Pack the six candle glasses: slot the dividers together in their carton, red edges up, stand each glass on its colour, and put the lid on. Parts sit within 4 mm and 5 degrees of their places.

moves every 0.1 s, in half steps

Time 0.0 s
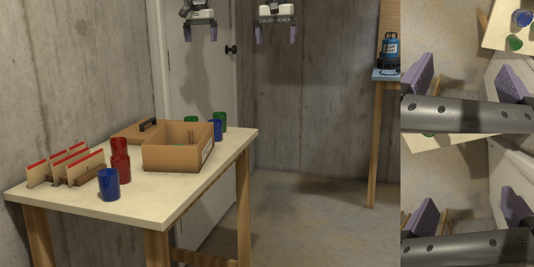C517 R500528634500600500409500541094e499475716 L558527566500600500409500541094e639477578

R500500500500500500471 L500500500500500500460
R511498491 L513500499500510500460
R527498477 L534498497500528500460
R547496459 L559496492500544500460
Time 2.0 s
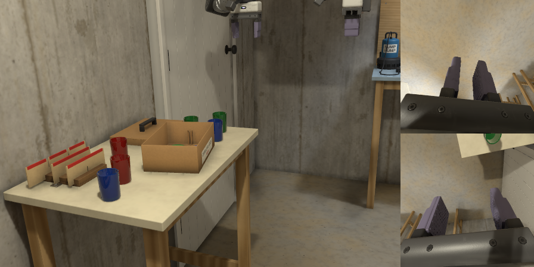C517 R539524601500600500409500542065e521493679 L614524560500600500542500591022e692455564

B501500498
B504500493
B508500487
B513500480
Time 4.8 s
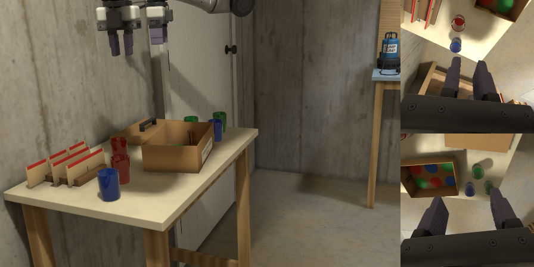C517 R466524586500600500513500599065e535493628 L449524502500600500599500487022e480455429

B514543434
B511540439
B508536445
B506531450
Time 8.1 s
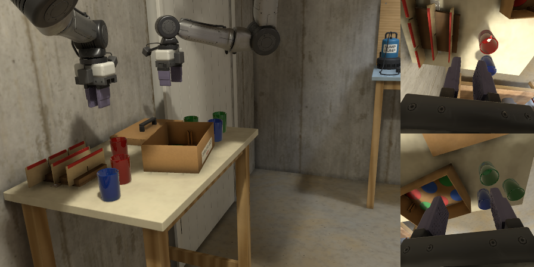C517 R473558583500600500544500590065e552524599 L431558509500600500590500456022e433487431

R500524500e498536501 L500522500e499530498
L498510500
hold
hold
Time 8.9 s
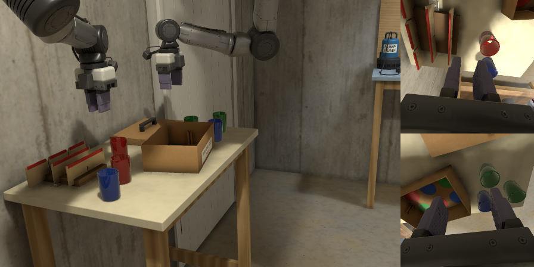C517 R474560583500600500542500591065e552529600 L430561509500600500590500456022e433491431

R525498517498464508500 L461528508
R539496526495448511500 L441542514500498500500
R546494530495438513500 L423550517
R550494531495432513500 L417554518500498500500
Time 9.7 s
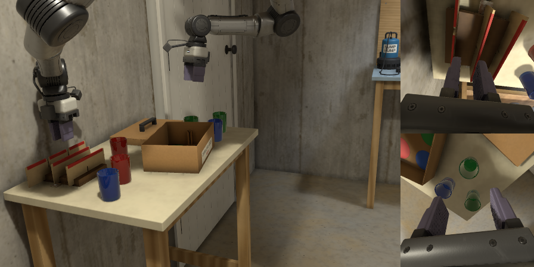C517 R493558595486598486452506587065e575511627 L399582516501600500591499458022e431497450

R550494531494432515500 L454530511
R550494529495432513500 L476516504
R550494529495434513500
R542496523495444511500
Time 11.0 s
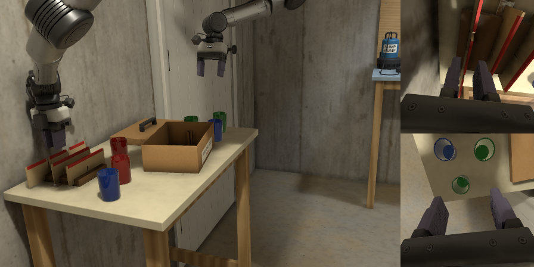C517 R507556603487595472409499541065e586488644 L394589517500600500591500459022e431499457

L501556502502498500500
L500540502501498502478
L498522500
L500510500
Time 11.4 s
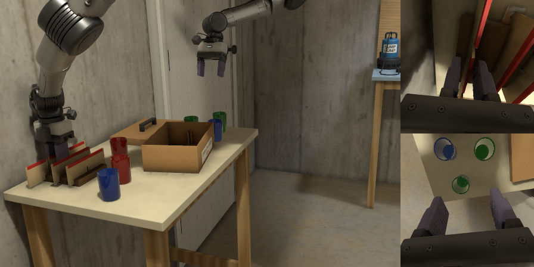C517 R507556603487595472409500542065e586488644 L394596517500600500591500459021e434503463

hold
hold
hold
hold
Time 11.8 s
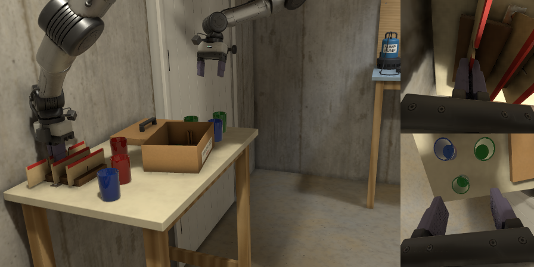C517 R507556603487595472409500542065e586488644 L394596517500600500591501459002e435503463

hold
hold
L500474500
L502444500
L514422503e474466450
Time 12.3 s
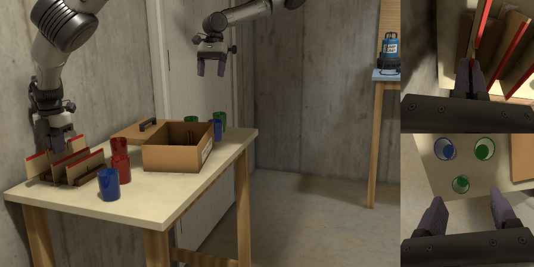C517 R507556603487595472409500542065e586488644 L395588517499600500591501459002e433501459

L535416509499498498500
L562428514499496498500
L582446519498494500500
L598470521498494500500
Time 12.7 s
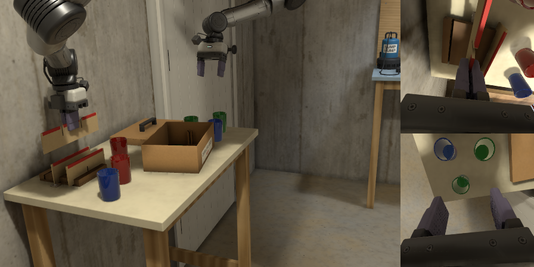C517 R507556603487595472409500542065e586488644 L409574521499600499593501462002e430496449

L603488524498494500500
L605498525498492500500
L605500525498492500500
L603502524498494500500
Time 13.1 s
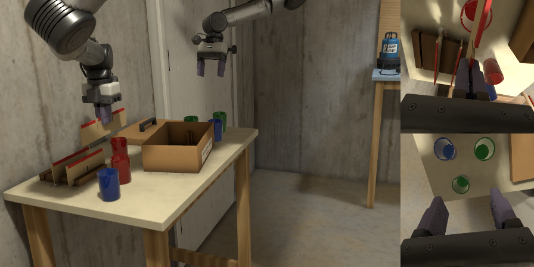C517 R507556603487595472409500542065e586488644 L431573526499600498595500467002e434501449

L603502524498494500500
L603500524498492500500
L603500524498492500500e527530525
L603502524498494500500e529530530
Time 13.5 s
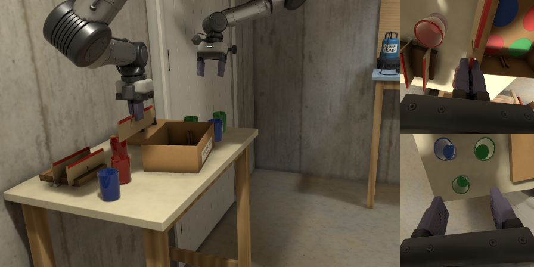C517 R507556603487595472409500542065e586488644 L454573531499600497596500473002e440508453

L601502524498494500500e535534534
L604504523498494500500
L599504523500494502500
L579504520500494502500
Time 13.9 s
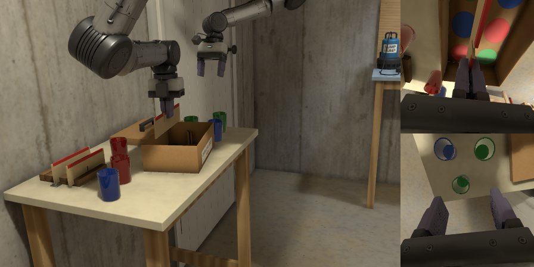C517 R507556603487595472409500542065e586488644 L475574536498600496597501477002e448516461

L556504514
L530504506
hold
hold
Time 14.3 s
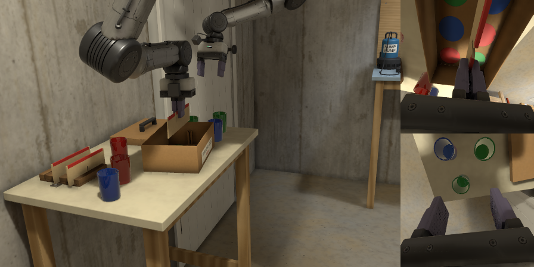C517 R507556603487595472409500542065e586488644 L481574538498600495598501478002e453519464

hold
hold
L500510500500498500500
L500520500
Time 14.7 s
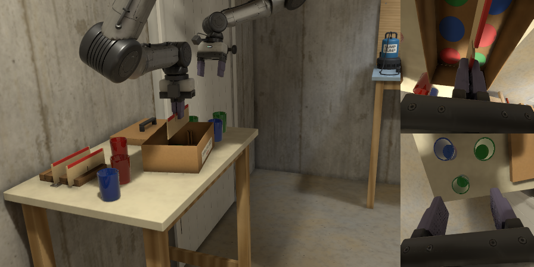C517 R507556603487595472409500542065e586488644 L481576538498600495598501479002e453519464

L501520502
L501514504
L501516504
L501522502
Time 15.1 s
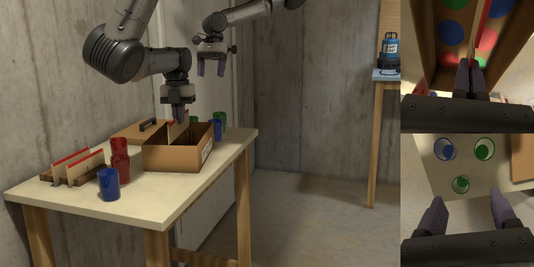C517 R507556603487595472409500542065e586488644 L481580538498600495598501479002e454520465

L500534498504500499500
L499542496507500498500
L499548496507500498500
L500550498
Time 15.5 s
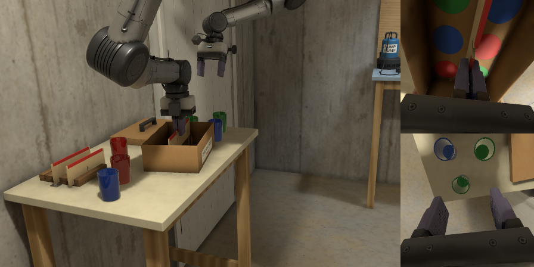C517 R507556603487595472409500542065e586488644 L481589538500600499598500479002e456521463

L500544500502500500500
L500536500
L500526500
L500516500
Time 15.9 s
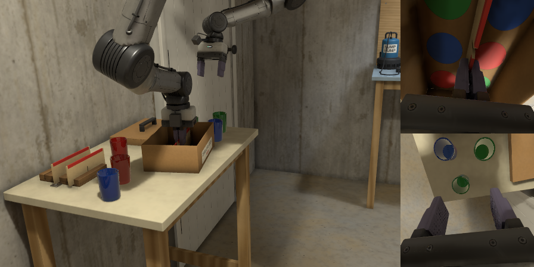C517 R507556603487595472409500542065e586488644 L481596538500600500598500479002e459522464

L500508500
hold
hold
L500500500
hold
hold
hold
L500500500500500500516
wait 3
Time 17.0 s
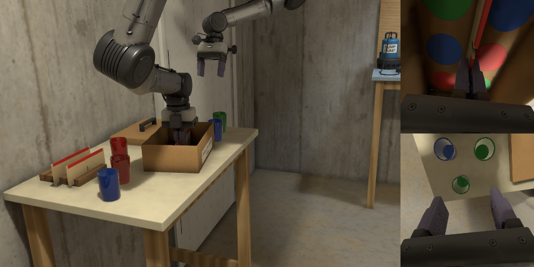C517 R507556603487595472409500542065e586488644 L481597538500600500598500479003e459523464

hold
hold
hold
hold
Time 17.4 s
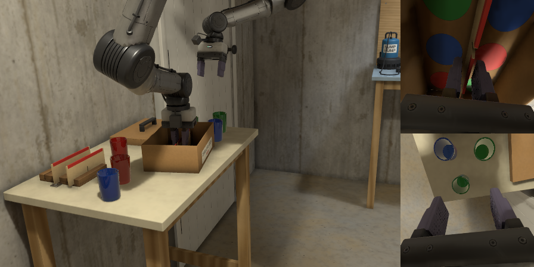C517 R507556603487595472409500542065e586488644 L481597538500600500598500479018e459523464

L500476500
L500450500
L498432500
L495430497
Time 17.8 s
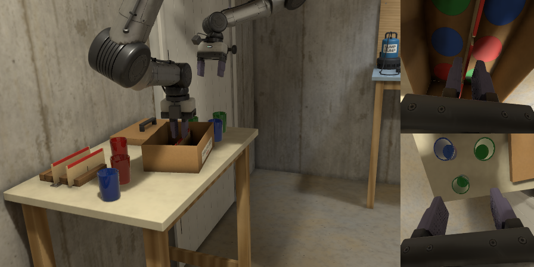C517 R507556603487595472409499542065e586488644 L481588538499600500598500479018e457521462

L476452488500502500500
L455478474500504500504
L434494460500506500500
L417498452500506498500
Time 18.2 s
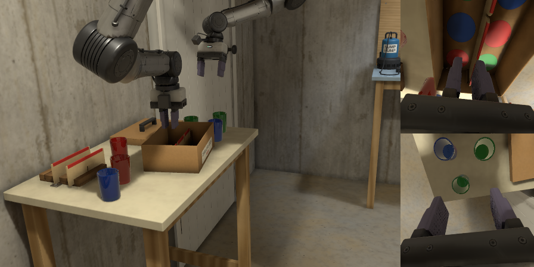C517 R507556603487595472409500542065e586488644 L472581533499600500597501476018e451517456

L410500450500508500500
L410500448500508500500
L412502448500508500500e462458455
L412500448500508500500
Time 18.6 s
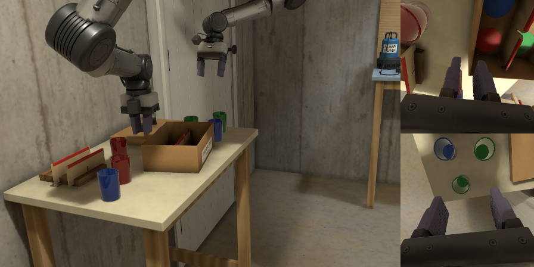C517 R507556603487595472409500542065e586488644 L453581521500600500596500471022e442508445

L412500450500508500500
L412500448500508500500
L412500448500508500500
L412504448500506500500
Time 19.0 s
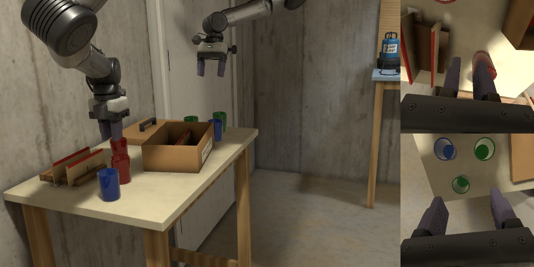C517 R507556603487595472409499542065e586488644 L434581510500600500594500465022e437500436

L412510450500506500500
L417514452500508500500
L434514460
L454514472500504500500
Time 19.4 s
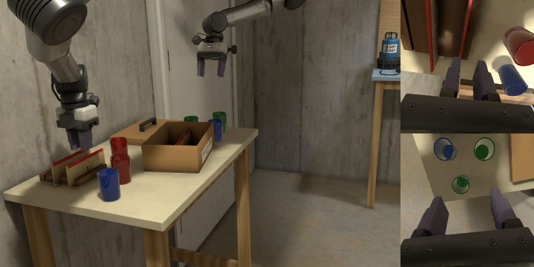C517 R507556603487595472409499542065e586488644 L416583500500600500592500460022e435495432

L476510488
L492502498
hold
hold
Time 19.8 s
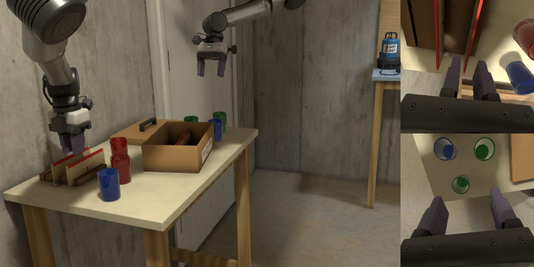C517 R507556603487595472409500542065e586488644 L413585498500600500591500459022e434495432

L500528498498500501500
L500554498
L504556501
L502540500500500500478
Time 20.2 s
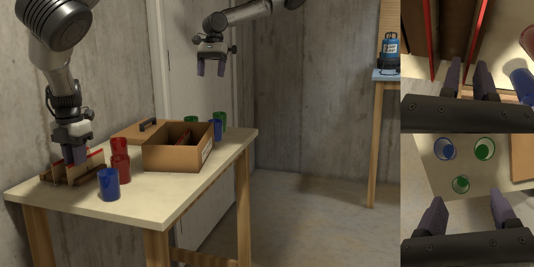C517 R507556603487595472409500542065e586488644 L413593498500600499591500459022e436499436

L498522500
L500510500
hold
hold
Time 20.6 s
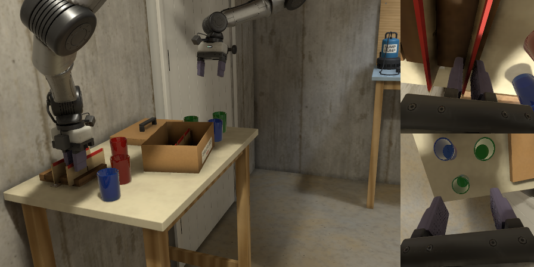C517 R507556603487595472409500542065e586488644 L413596498500600499591500459016e437501438

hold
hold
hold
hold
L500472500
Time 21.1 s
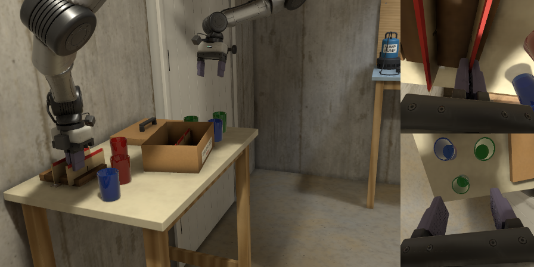C517 R507556603487595472409500542065e586488644 L413596498500600499591500459002e437501438

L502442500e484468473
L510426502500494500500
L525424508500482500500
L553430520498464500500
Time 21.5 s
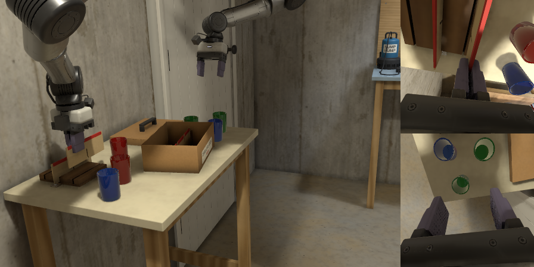C517 R507556603487595472409500542065e586488644 L416582499500600500594500465003e434494431

L575440528499450498500
L594462535497438497500
L602482539497430497500
L607496542497428497500
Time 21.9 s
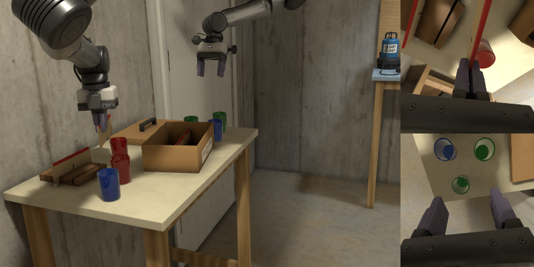C517 R507556603487595472409500542065e586488644 L434573506501600498600499508002e439498430

L605500540496428499500
L605500540496428499500
L605500540499428498500e552556530
L605502540499428498500e558556531
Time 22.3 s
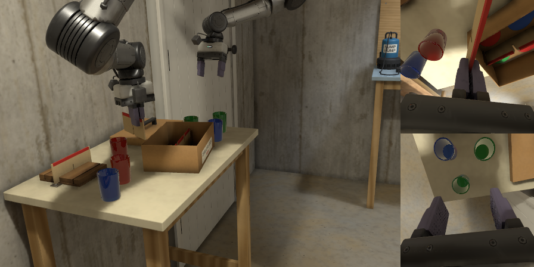C517 R507556603487595472409500542065e586488644 L457572515504600497581498558002e449511436

L605502540496428499500
L605502540496428499500
L602504539498430500500
L583506532499442498500
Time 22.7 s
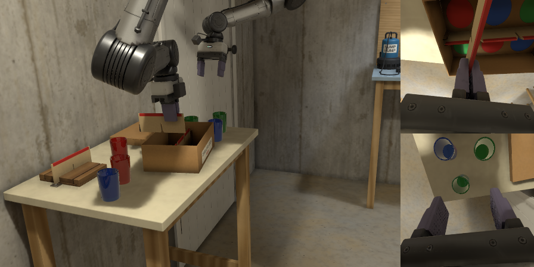C517 R507556603487595472409500542065e586488644 L480573523506600497541500591002e466523443

L560506522499458498500
L530504512500478500500
L510500502500492500500
L500500500
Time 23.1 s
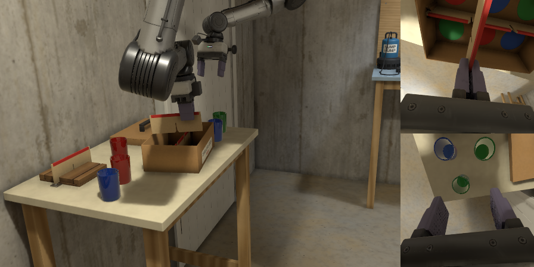C517 R507556603487595472409500542065e586488644 L488574526508600498521500598002e474527446

hold
L500502500
L500510500
L498520500500500502500
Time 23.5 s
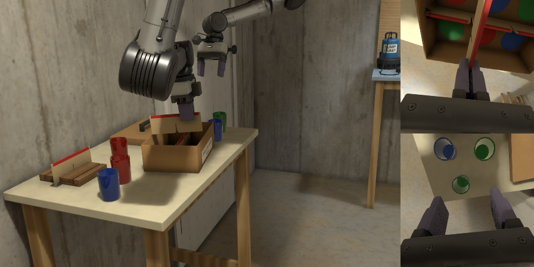C517 R507556603487595472409500542065e586488644 L488575526508600498521500598002e474527446

L498520500
L496516501
L494516500
L498522501
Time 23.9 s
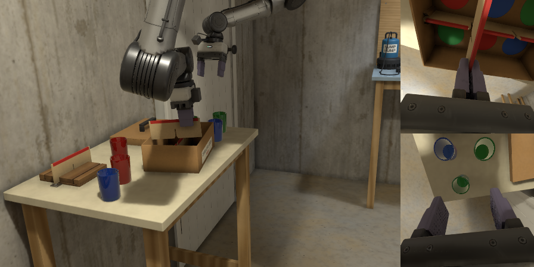C517 R507556603487595472409500542065e586488644 L487579526507600498521500598002e475527446

L502534500500500506500
L504546499501502511500e508502502
L504550499504500509500e508502502
L502550499502500507500e509502504
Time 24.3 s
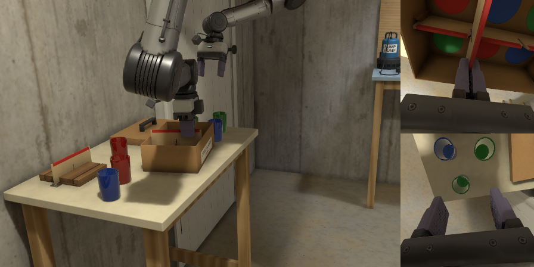C517 R507556603487595472409500542065e586488644 L488588526502600499522501598002e476528447

L502544499
L502536500
L500526500
L500518500
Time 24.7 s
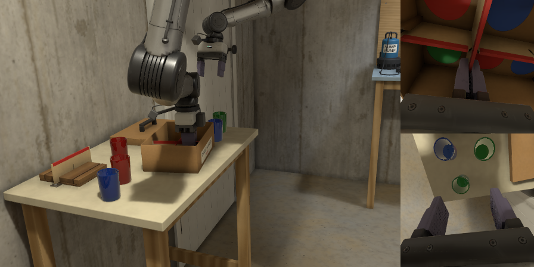C517 R507556603487595472409500542065e586488644 L488596526500600499522501598002e478528448

hold
hold
L500502500500500500516
hold
hold
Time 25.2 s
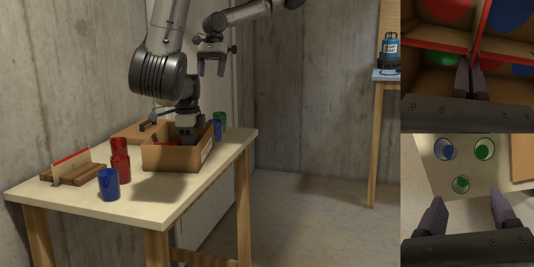C517 R507556603487595472409500542065e586488644 L488597526500600499522501598003e478528448

hold
hold
hold
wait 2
L500470500
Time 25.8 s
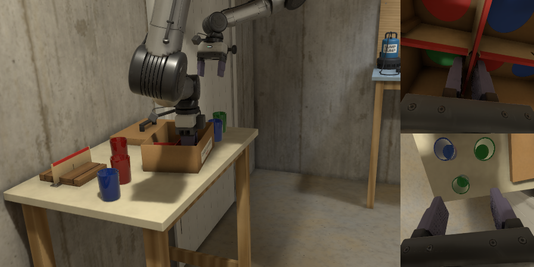C517 R507556603487595472409500542065e586488644 L488597526500600499522501598018e479529448

L498442500
L496428499
L488430497500506500500e474490489
L461454490500524500500e449482489
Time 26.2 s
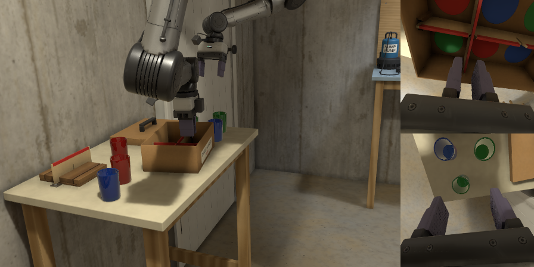C517 R507556603487595472409500542065e586488644 L487583526500600500523500597018e475527446

L428484482500542500504e430472484
L405498476500554500500e420460482
L395500473500560500500e417452479
L392500472500564500500
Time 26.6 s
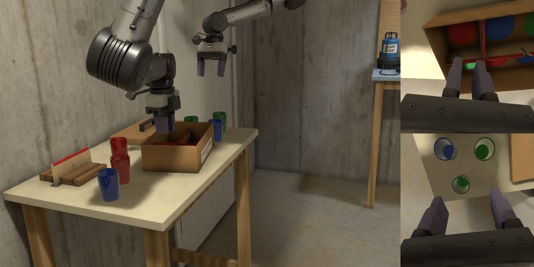C517 R507556603487595472409499542065e586488644 L469581521500600500558500582018e459519442

L392500470500564500500
L392500470500564500500
L392500472500566500500
L392498472500566500500
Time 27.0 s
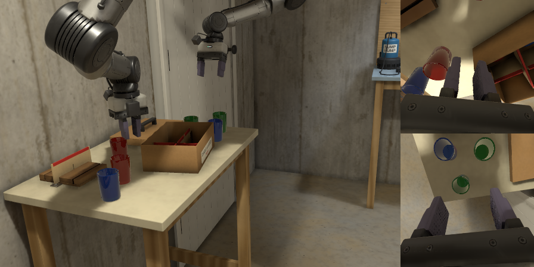C517 R507556603487595472409499542065e586488644 L445581515500600500589500545022e445508438

L392500472500564500500
L392500472500564500500
L392502472500566500500
L392508472500566500500
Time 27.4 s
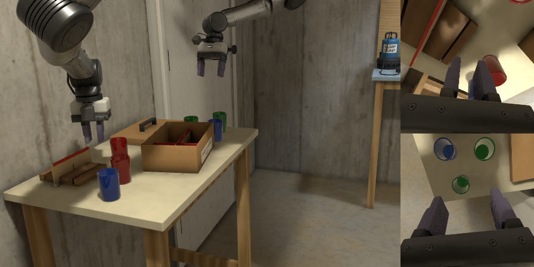C517 R507556603487595472409499542065e586488644 L422581509500600500600500499022e435498437

L398514472500562500500
L417516479500550500500
L440514485500538500500
L469508492500522502500
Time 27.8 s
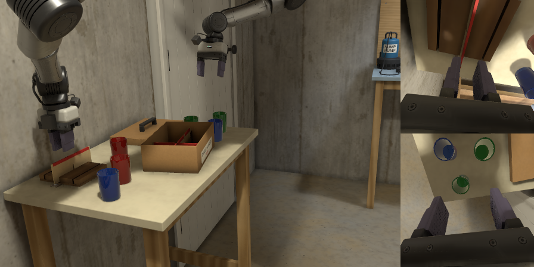C517 R507556603487595472409499542065e586488644 L403584504500600500592500462022e431494441

hold
hold
L500502500
hold
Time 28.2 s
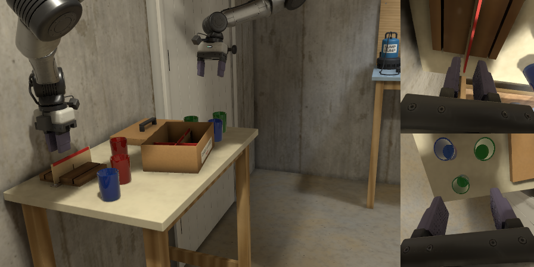C517 R507556603487595472409500542065e586488644 L402585503499600500591500459022e430494441

hold
L502526500
L502552500500500498500e508520527
L504554501
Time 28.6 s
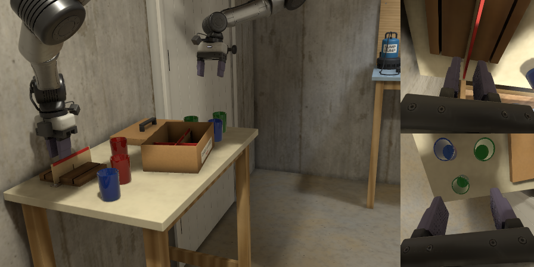C517 R507556603487595472409500542065e586488644 L402590503500600500591500459022e431496444

L500538500500500500478
L500522500
L500510500
hold
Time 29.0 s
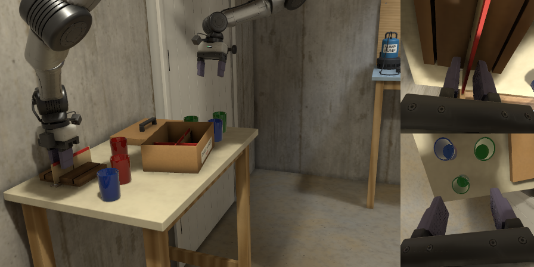C517 R507556603487595472409500542065e586488644 L402596503500600500591500459022e433499447

hold
L500500500
hold
hold
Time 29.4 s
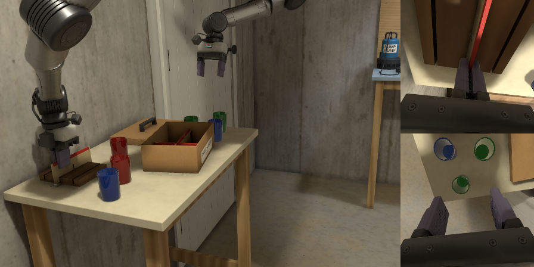C517 R507556603487595472409500542065e586488644 L402596504500600500591500459002e433499447

hold
L500474500
L502444500500498500500
L510420502500492500500
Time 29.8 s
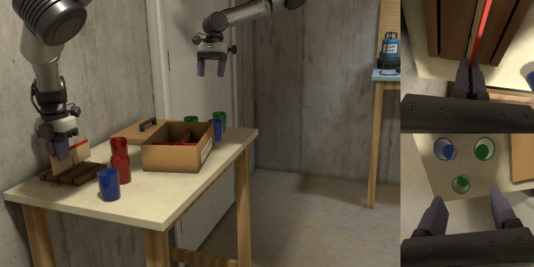C517 R507556603487595472409500542065e586488644 L402588504500600500592500460002e431496444

L526410511500486500500
L548414523500474500500
L568432532499462498500
L585458538497454497500e504506501
